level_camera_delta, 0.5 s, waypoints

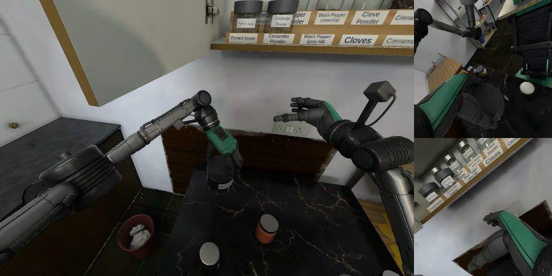R 228 201 409, -70 23 68, 68 -9 73, 96, tips 15 -12 123, 21 106 124, 4 106 126, -13 107 122, -28 104 102. L 45 389 369, 0 100 0, -74 0 67, 85, tips 15 5 125, 22 -94 125, 4 -95 125, -13 -90 121, -28 -89 109. Base. Head 0 36. Camera 1469, 0 59 81, 100 0 0

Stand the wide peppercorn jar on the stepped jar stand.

R436672431491470500500t500500500m500500500r500500500l500500500 L500498500500500500485t500454499i499532497m500516498r500506500l500500500 B500500500
